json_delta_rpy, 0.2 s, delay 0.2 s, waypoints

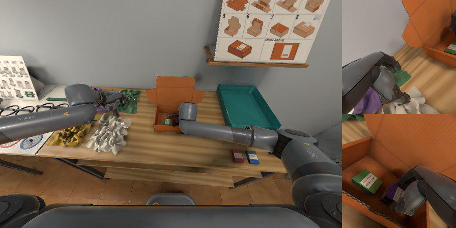R 547 -60 842, -1 0 -100, 100 -3 -1, 39, tips 16 18 124, 26 73 125, 6 73 125, -15 74 122. L 534 259 955, 9 -2 -100, -95 28 -9, 70, tips 16 -4 124, 27 -90 125, 6 -90 125, -16 -91 121. Base. Head 0 50. Camera 127 0 1398, 64 0 -77, 0 -100 0

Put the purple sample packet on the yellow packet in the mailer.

{"right": {"position": {"x": 0.0, "y": 0.2, "z": 0.3}, "grip": 0.46, "thumb": {"thumb_x": 0.1, "thumb_y": -2.7, "thumb_z": 0.0}, "index": {"index_x": 0.0, "index_y": 2.9, "index_z": 0.0}, "middle": {"middle_x": 0.0, "middle_y": 2.8, "middle_z": 0.0}, "ring": {"ring_x": 0.0, "ring_y": 2.5, "ring_z": 0.1}}, "left": {"position": {"x": 0.0, "y": 0.2, "z": -0.2}, "thumb": {"thumb_x": 0.1, "thumb_y": 0.6, "thumb_z": 0.0}, "index": {"index_x": 0.4, "index_y": -0.1, "index_z": 0.0}, "middle": {"middle_x": 0.0, "middle_y": -0.1, "middle_z": 0.0}, "ring": {"ring_x": 0.2, "ring_y": -0.1, "ring_z": 0.0}}}
